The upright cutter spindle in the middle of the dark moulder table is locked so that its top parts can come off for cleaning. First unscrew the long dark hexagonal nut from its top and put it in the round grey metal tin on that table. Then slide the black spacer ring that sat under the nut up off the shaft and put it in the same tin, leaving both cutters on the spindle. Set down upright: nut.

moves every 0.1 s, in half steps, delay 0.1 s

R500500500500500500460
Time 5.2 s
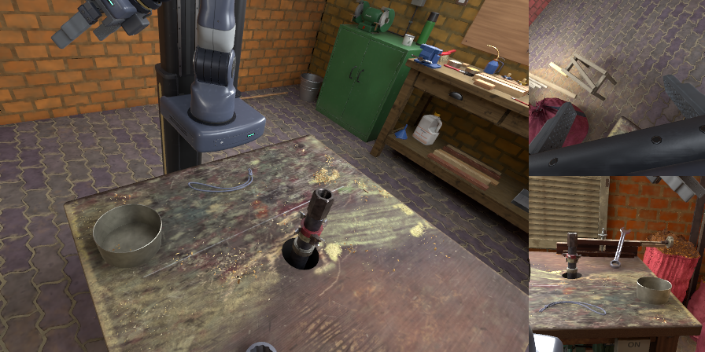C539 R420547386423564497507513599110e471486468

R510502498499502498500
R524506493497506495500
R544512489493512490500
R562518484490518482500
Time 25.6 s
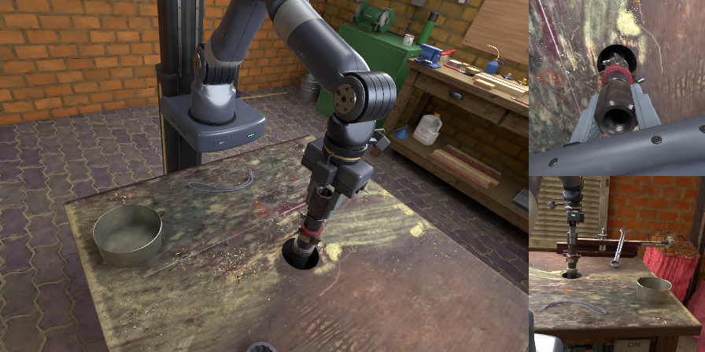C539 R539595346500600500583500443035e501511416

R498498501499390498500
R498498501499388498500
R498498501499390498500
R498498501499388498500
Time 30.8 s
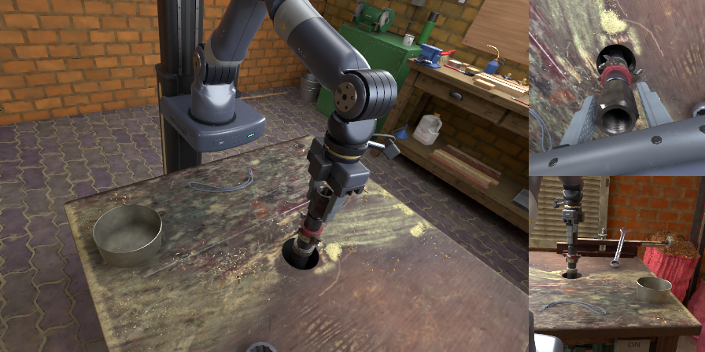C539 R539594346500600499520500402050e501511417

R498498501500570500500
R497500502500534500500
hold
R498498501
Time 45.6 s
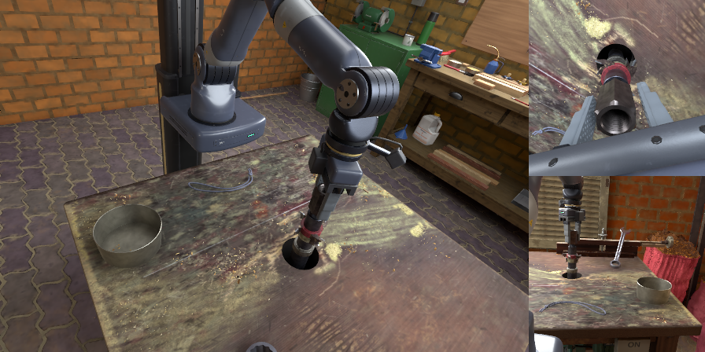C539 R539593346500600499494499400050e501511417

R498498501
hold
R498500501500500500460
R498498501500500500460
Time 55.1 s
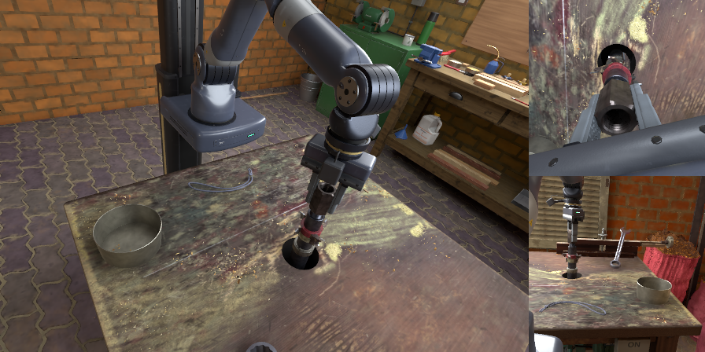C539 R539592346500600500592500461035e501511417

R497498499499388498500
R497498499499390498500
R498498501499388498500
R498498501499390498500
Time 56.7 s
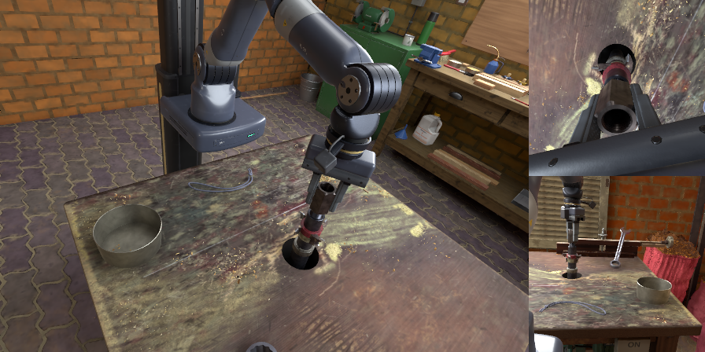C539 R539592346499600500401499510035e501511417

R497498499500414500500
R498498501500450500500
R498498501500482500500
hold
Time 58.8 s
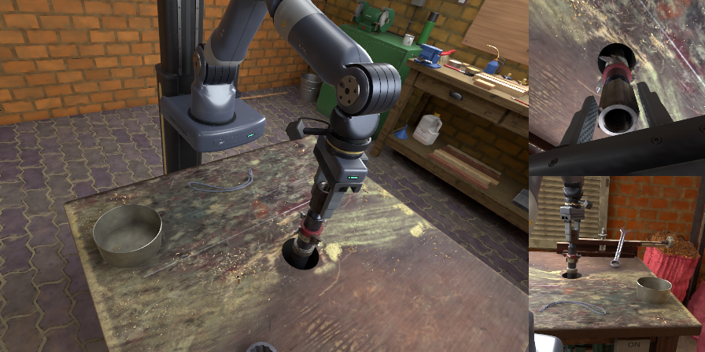C539 R539592346500600501494499600050e501511417

R497498502500610500500
R498498501502612499500
R498498501502610499500
R498498501500612500500
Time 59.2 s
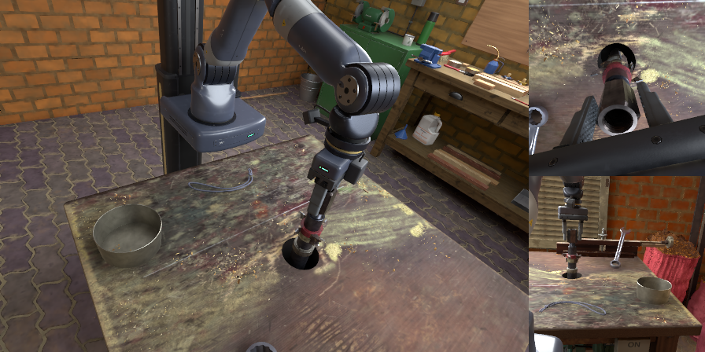C539 R539592346501600500569499573050e500511417

R498498501500612500500
R498498501500612500500
R498500501500612500500
R499498503500612500500
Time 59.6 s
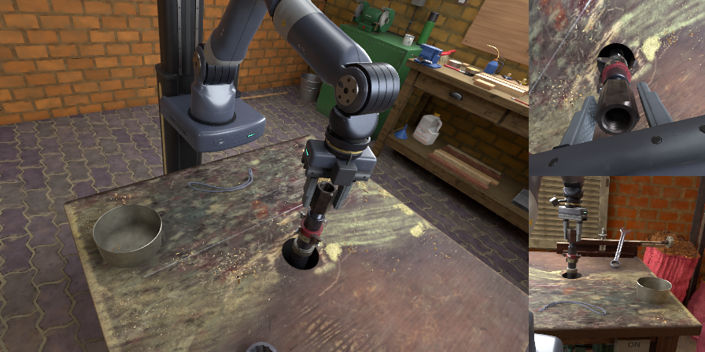C539 R539592346500600500600500498050e500510417

R498498501500612500500
R498498501500610500500
R498500501500610500500
R498498501500610500500
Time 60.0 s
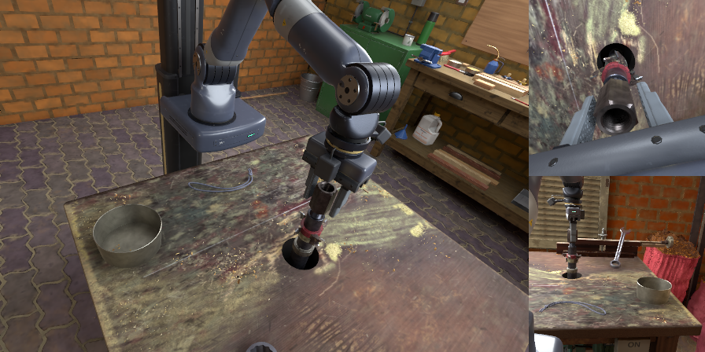C539 R539592346500600499565500424050e501510417

R498498501499604498500
R498498501499598498500
R497498502500570500500
R498500501500534500500
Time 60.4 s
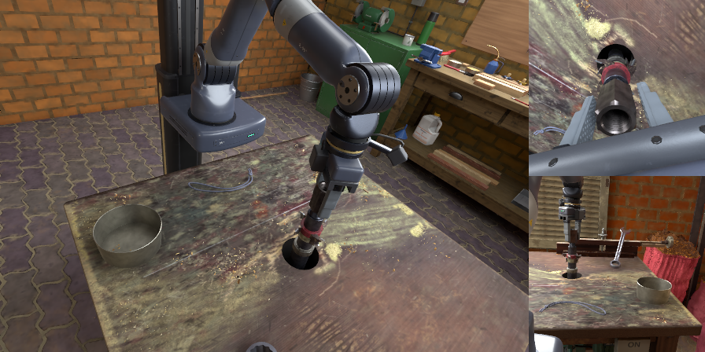C539 R539592346500600499493499400050e501510417

hold
hold
R497498502500498500460
R497498502500500500460
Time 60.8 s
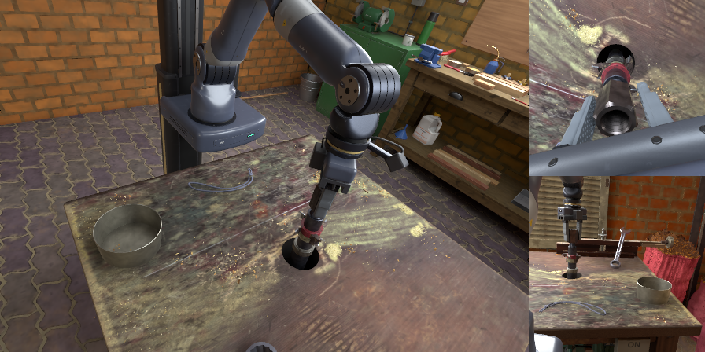C539 R539592346500600499478499402050e501510417

R498498501500500500460
R498498501500500500463
hold
hold
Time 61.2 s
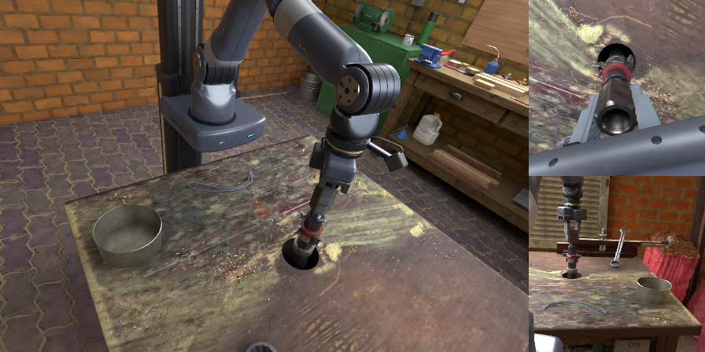C539 R539592346500600500478500402035e501510417

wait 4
R500498500500462500500
R500498500500424500500
R500498500499404498500
R500498500499392498500
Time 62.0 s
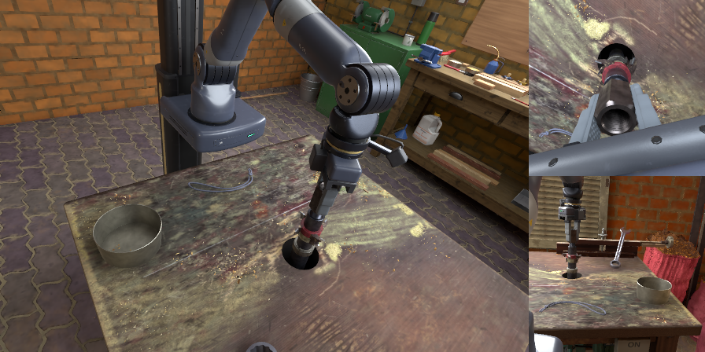C539 R539592346500600500505500400035e501510417

R498498501499390498500
R498498501499390498500
R498498501499388498500
R498498501499390498500
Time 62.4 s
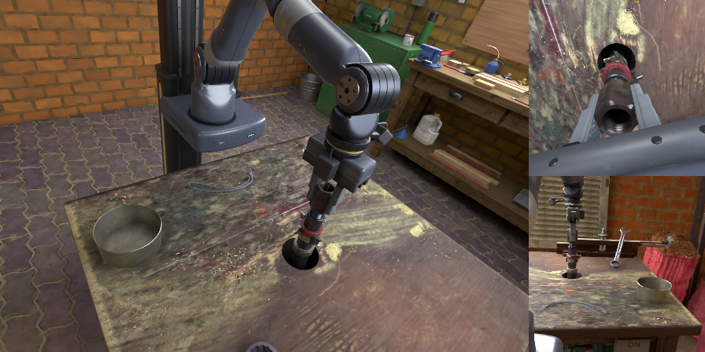C539 R539592346500600500576500435035e500510417

R498498501499390498500
R498498501499390498500
R498498501499390498500
R498498501499388498500
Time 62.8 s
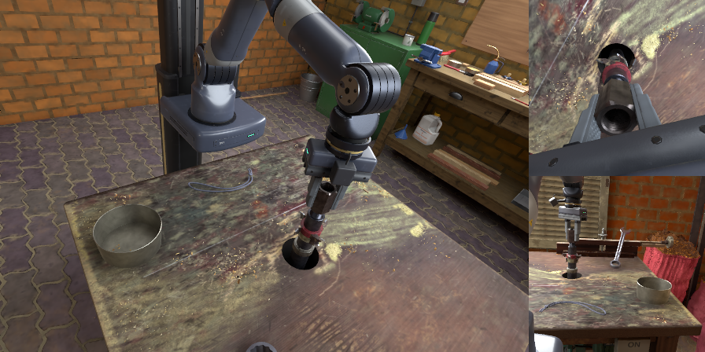C539 R539592346500600500597500523035e501511417

R498498501499388498500
R498498501499388498500
R497498502502390499500
R497498502502388499500
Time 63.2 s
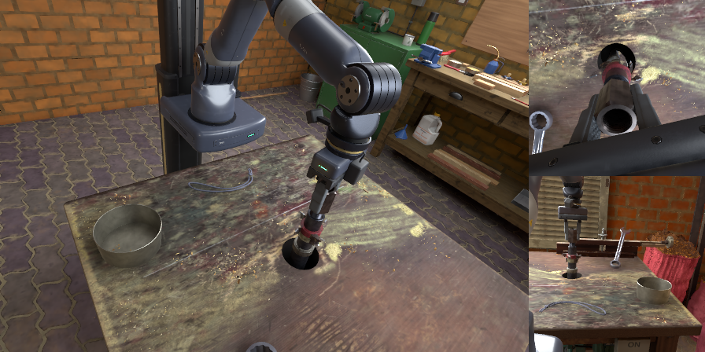C539 R539592346500600500558500582035e501511417

R497498502502390499500
R496498501500390500500
R496498501500390500500
R497498499500388500500
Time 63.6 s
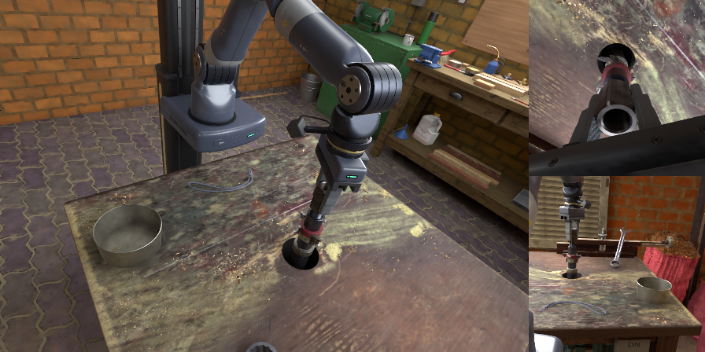C539 R539592346500600500478500598035e501511417

R497498499500390500500
R497498499500390500500
R497498499500390500500
R497498499500390500500
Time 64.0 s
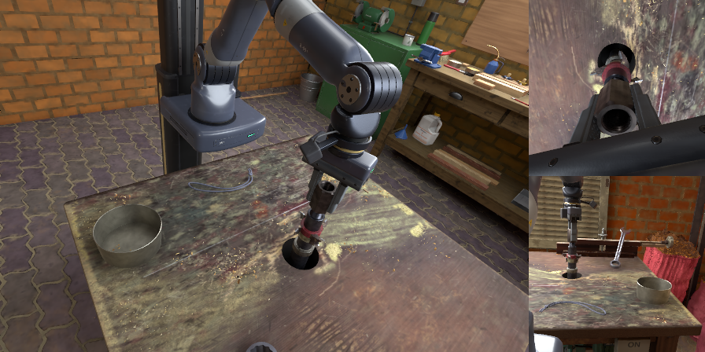C539 R539592346499600500413499550035e501511417

R497498499500398500500
R497498499500414500500
R497498499500448500500
R497498499500482500500
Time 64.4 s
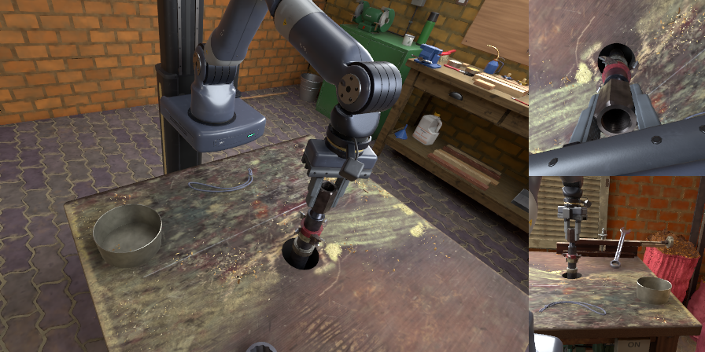C539 R539592346499600500403499477035e501510417

hold
R497498499500500500500
hold
R497498499500500500515
hold
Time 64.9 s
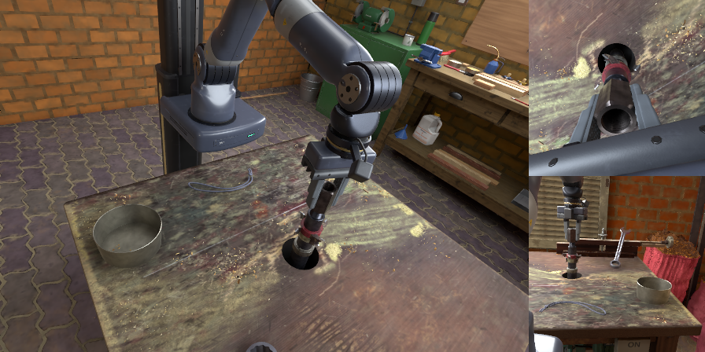C539 R539592346499600500405499469035e501510417

hold
hold
R498498501500508500500
R498498501500538500500
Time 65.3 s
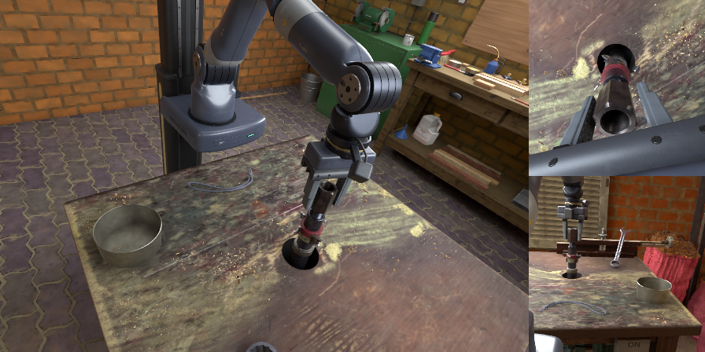C539 R539591346499600500405499469050e501510417

R498498501500570500500
R499498503500592500500
R499498503500604500500
R498498501500610500500
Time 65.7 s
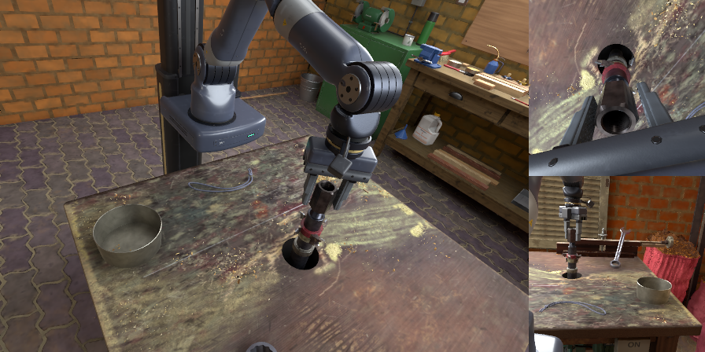C539 R539591346499600500401499514050e501511417

R498498501500612500500
R498500501500610500500
R498500501500612500500
R498498501500610500500
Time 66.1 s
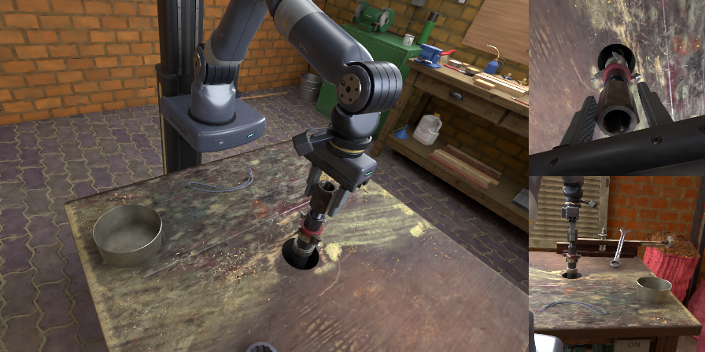C539 R539591346499600501444499583050e501511417

R499498503500612500500
R499498503500612500500
R498498501500612500500
R498498501500612500500
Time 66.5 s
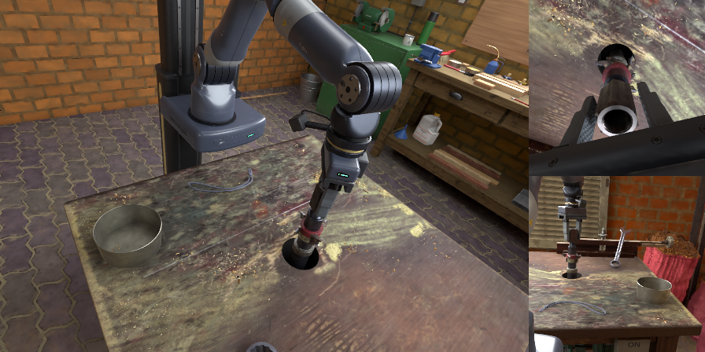C539 R539591346500600501523500597050e501511417

R498498501500610500500
R498498501499612498500
R498498501499610498500
R498498501502610499500
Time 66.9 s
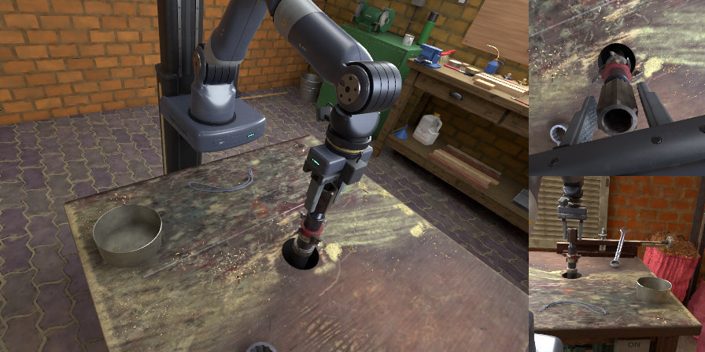C539 R539591346500600500592500539050e500510417

R498498501502612499500
R498498501500610500500
R498498501500612500500
R498498501500612500500
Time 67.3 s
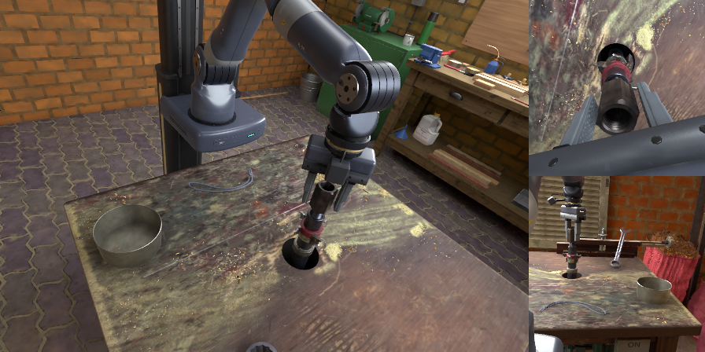C539 R539591346500600500595499468050e500510417

R498498501500610500500
R498498501500612500500
R498498501500608500500
R498500501500600500500
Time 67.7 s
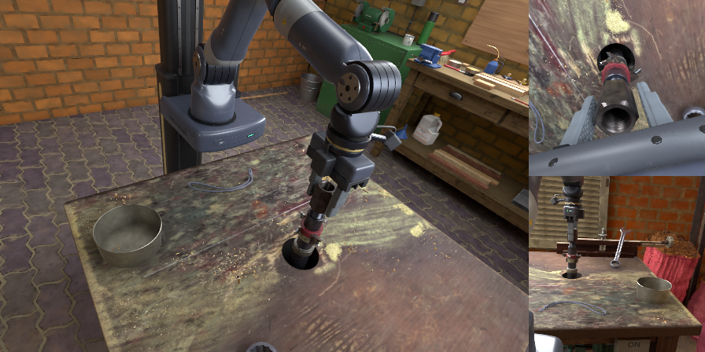C539 R539591346500600499530500405050e500510417

R499500503500586500500
R499498503500552500500
R498498501500520500500
hold
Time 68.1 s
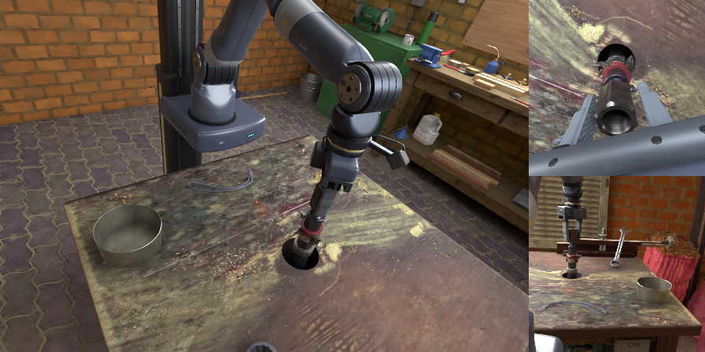C539 R539591346499600500480499402050e501510417

R497498502499500498460
R497498502499498498460
R498498501500500500460
R498500501500500500461
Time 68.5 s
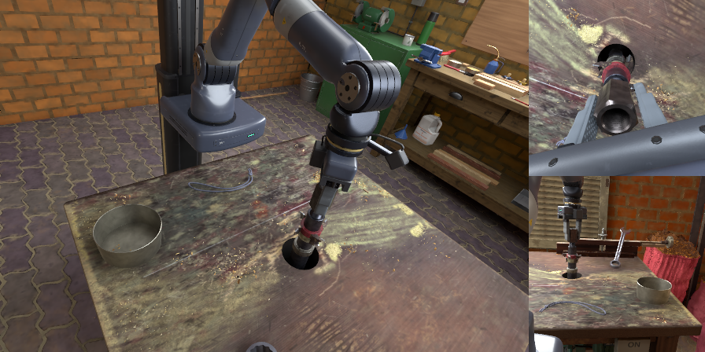C539 R539591346500600499479499402039e500510417

hold
hold
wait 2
R500498500500464500500
R500498500500426500500
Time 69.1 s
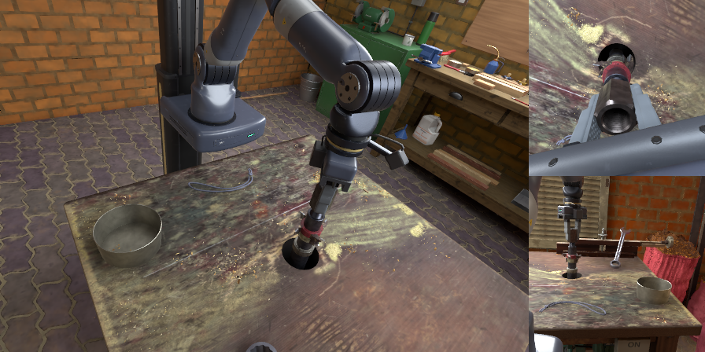C539 R539591346500600500479500402035e500510417

R500498500500404500500
R500498500499394498500
R500498500499390498500
R498498501499390498500
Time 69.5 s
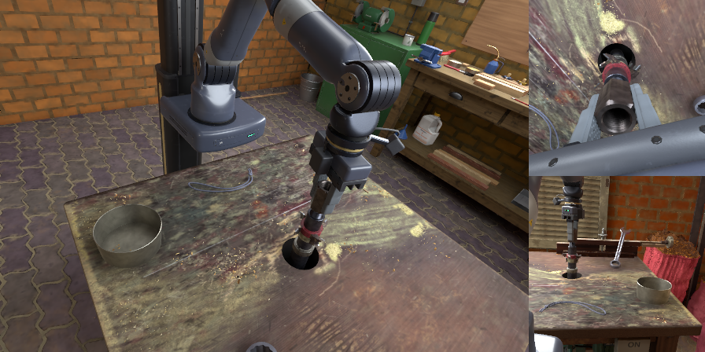C539 R539591346500600500544500410035e500510417

R498498501499390498500
R498498501499390498500
R498498501499390498500
R498498501499388498500
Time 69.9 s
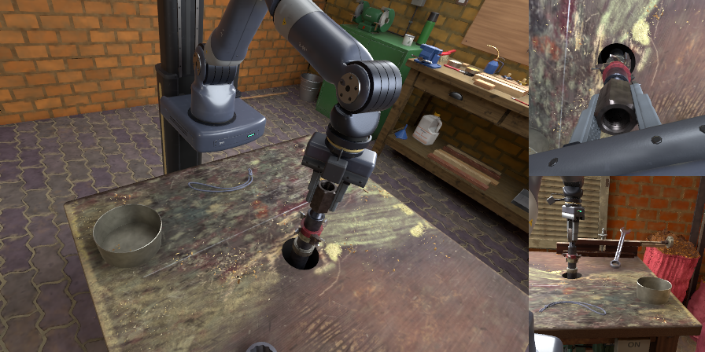C539 R539591346500600500598500482035e500510417

R498498501499390498500
R498498501499388498500
R498498501499388498500
R498498501501388497500
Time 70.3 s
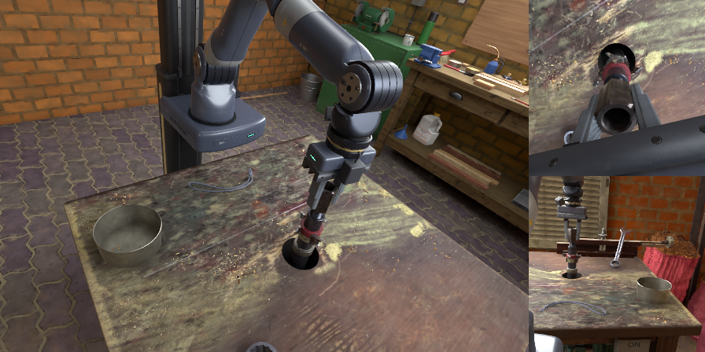C539 R539591346500600500586500552035e501511417

R497498502501390497500
R497498502501390497500
R497498502501388497500
R496498501502388499500
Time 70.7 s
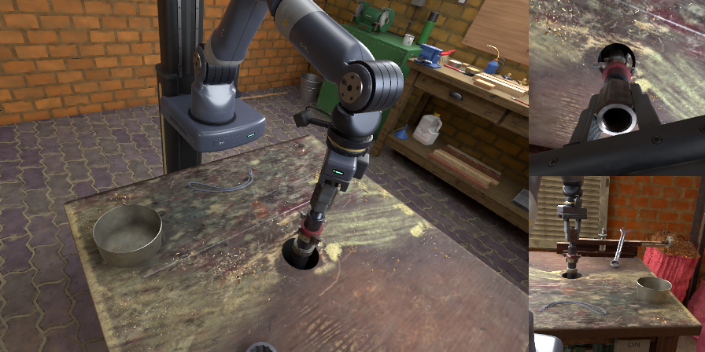C539 R539591346499600500509500600035e501510417

R496498501502390499500
R497498499502392499500
R497498499502390499500
R497498499502388499500
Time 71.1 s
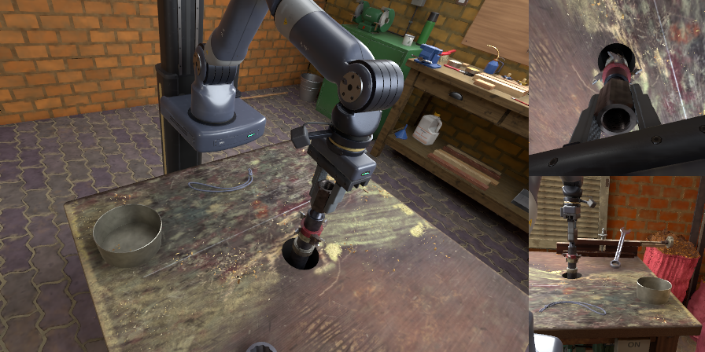C539 R539591346499600500441500581035e501510417

R497498499500388500500
R497498499500390500500
R497498499500398500500
R497498499500414500500
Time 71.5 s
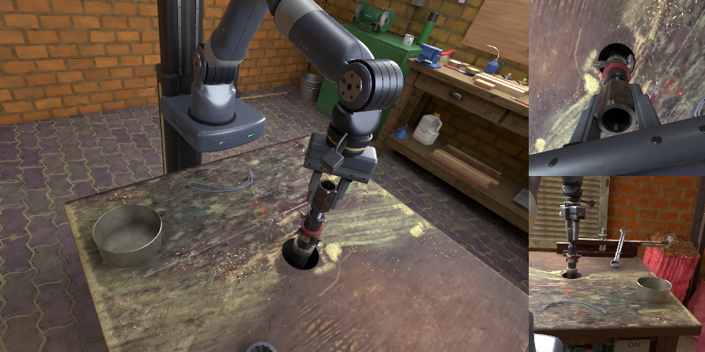C539 R539591346499600500401499510035e501510417

R497498499500448500500
hold
hold
hold
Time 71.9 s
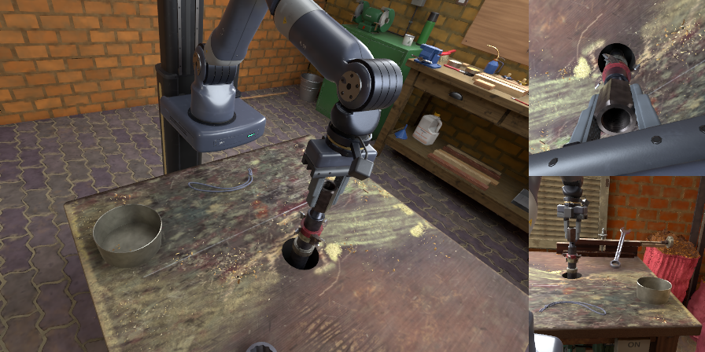C539 R539591346499600500405499469035e500510417

R497498499500500500515
hold
hold
hold
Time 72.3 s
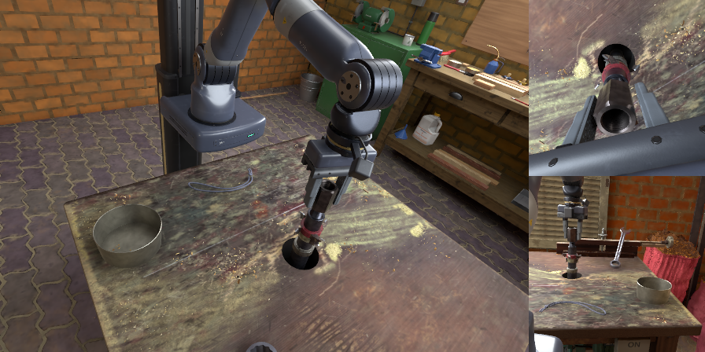C539 R539591346499600500405499469050e500510417

R498500501500520500500
R498500501500556500500
R498498501500586500500
R499498503500600500500
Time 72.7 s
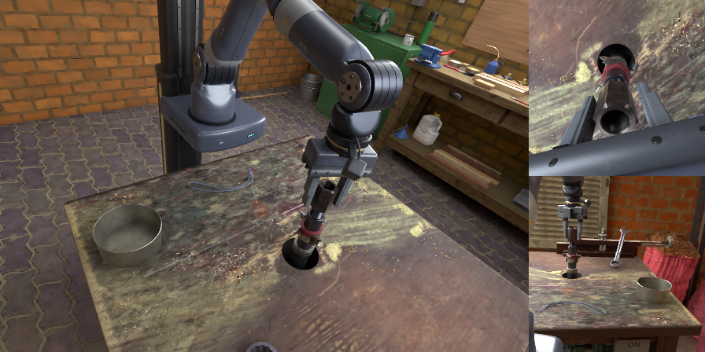C539 R539591346499600500401499488050e501510417

R499498503500606500500
R498498501500612500500
R498498501502610499500
R498500501502610499500
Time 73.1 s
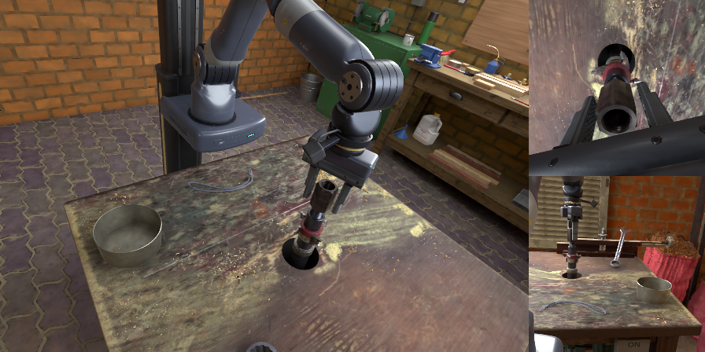C539 R539591346499600500422499562050e501510417

R498500501500610500500
R498498501500610500500
R499498503500610500500
R498498501500610500500
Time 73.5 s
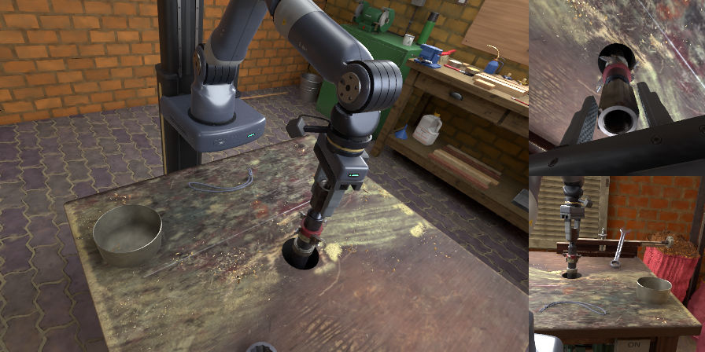C539 R539591346500600501493499600050e500510417

R498498501500610500500
R498498501500610500500
R498498501500610500500
R498498501502612499500
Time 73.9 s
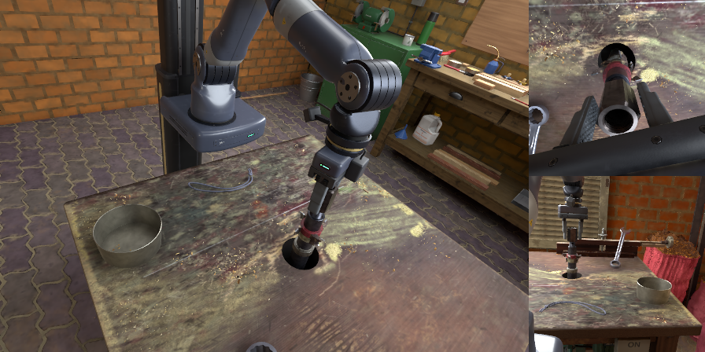C539 R539591346500600500569500573050e500510417

R498498501502610499500
R498500501500610500500
R498500501500610500500
R498498501500612500500
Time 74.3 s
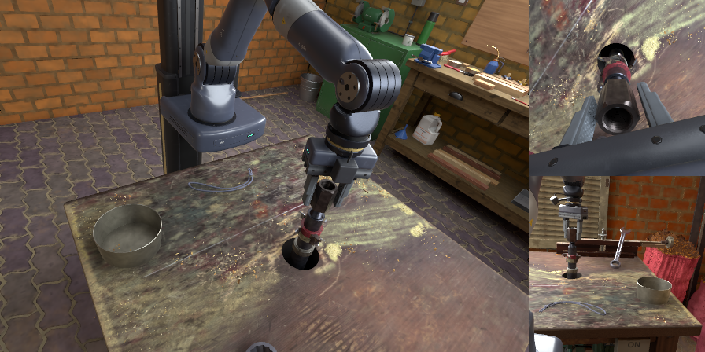C539 R539591346501600500600499498050e500510417

R498498501500612500500
R499498503500610500500
R499498503500612500500
R498498501500612500500
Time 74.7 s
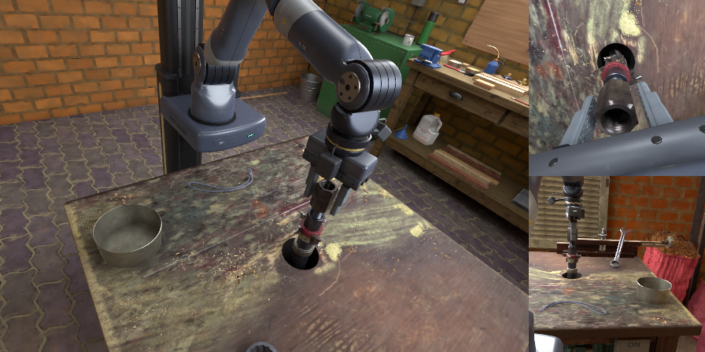C539 R539591346500600500566500425050e500510417

R498498501500606500500
R498498501500598500500
R498500501500568500500
R498500501499534498500
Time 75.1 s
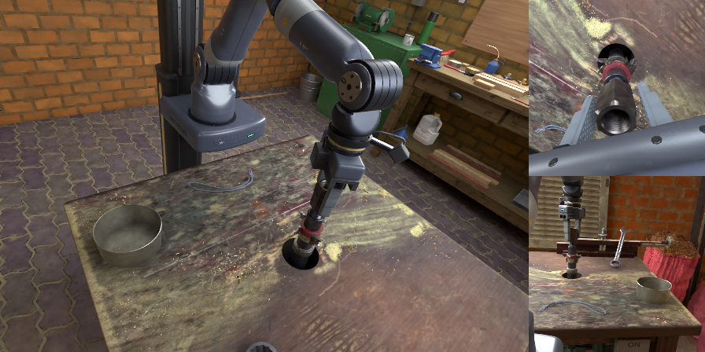C539 R539591346499600500487500401050e501510417

hold
R497498502500500500500
R497498502500498500460
R498498501500500500460
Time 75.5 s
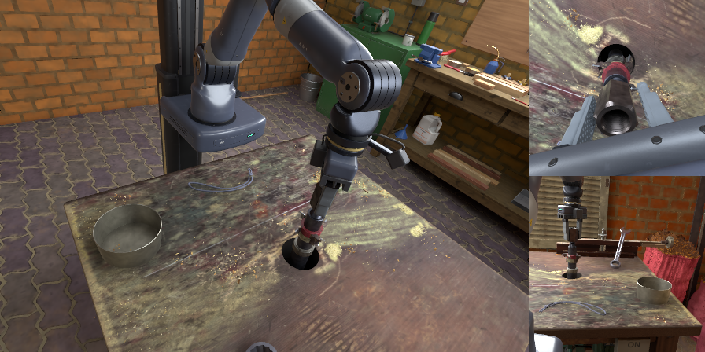C539 R539591346500600499478499402050e500510417

R498498501500500500460
R498498501500500500460
hold
hold
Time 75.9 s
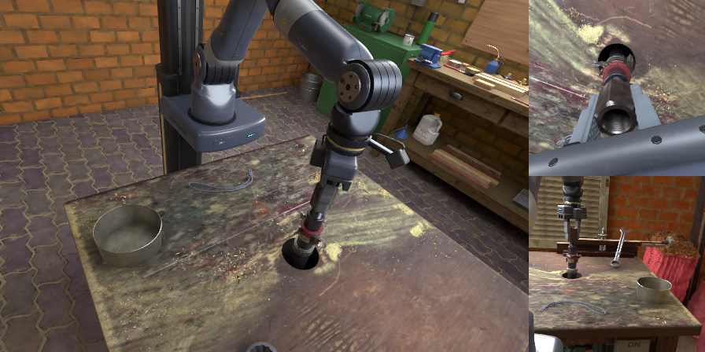C539 R539591346500600500478500402035e500510417

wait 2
R498498501500462500500
R498498501500424500500
R498498501500406500500
R498498501500394500500
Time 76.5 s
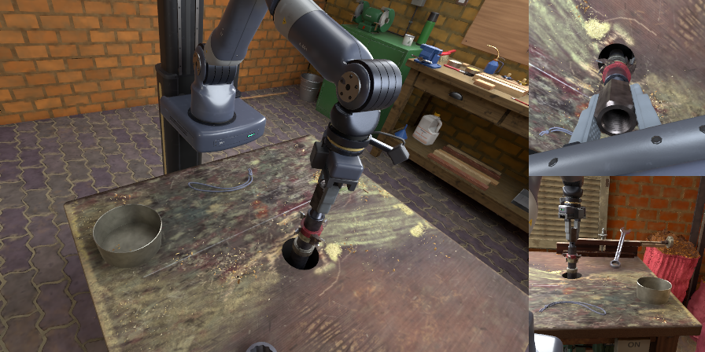C539 R539591346500600500515500401035e500510417

R498498501499390498500
R498498501499390498500
R498498501499390498500
R498498501499390498500
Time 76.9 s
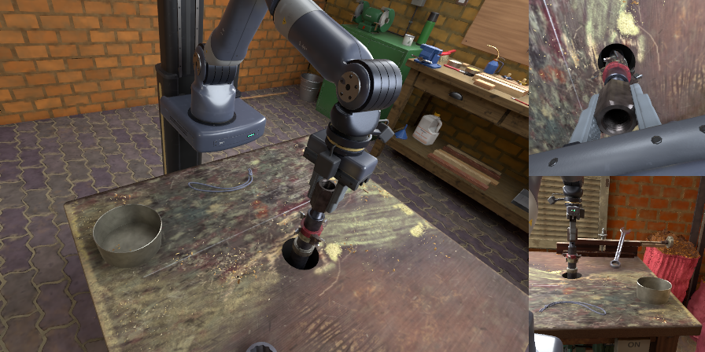C539 R539591346500600500577500436035e500510417

R498498501499388498500
R498498501499390498500
R498498501499388498500
R498498501499388498500
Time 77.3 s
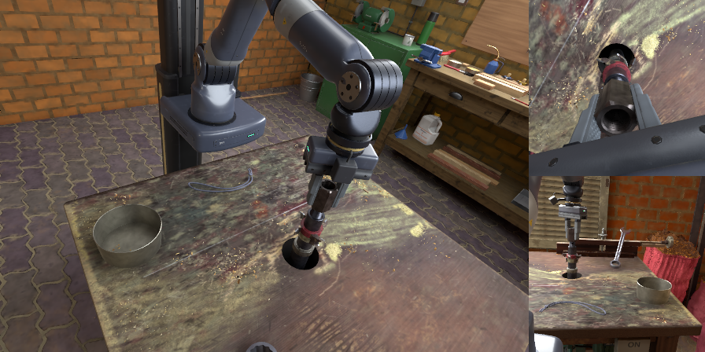C539 R539591346500600500599500512035e500510417

R498498501499388498500
R498498501499390498500
R498498501501388497500
R498498501501388497500
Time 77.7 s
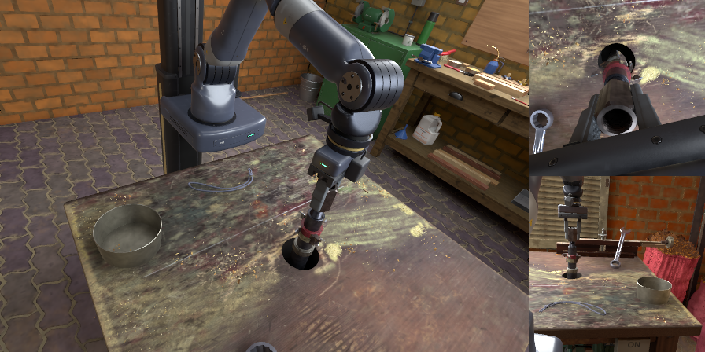C539 R539591346500600500557500582035e501510417

R498498501501390497500
R498498501501388497500
R497498499502388499500
R497498499502392499500
